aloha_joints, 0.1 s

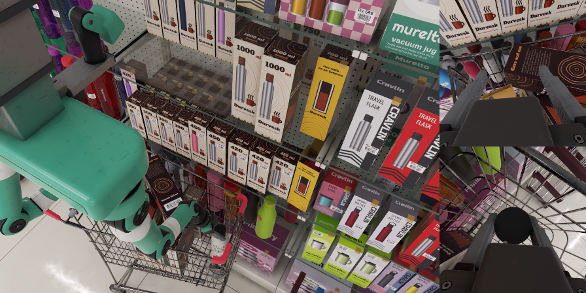R joints -6 4 61 150 53 -108, 330 -262 780, 31 -37 -88, -77 -64 0, 47. L joints -10 -28 123 -1 -42 0, 314 147 979, 79 -13 -60, -16 -99 0, 80. Torso joints 424. Camera -244 -602 2132, 54 33 -77, 52 -86 0
[-0.170, -0.490, 2.155, -0.009, -0.741, 0.006, 1.00, -0.109, 0.074, 1.073, 2.610, 0.924, -1.881, 0.59, 0.424]

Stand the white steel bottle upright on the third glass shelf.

[-0.171, -0.490, 2.154, -0.011, -0.740, 0.009, 1.00, -0.179, -0.092, 1.580, 2.705, 1.214, -2.089, 0.47, 0.424]
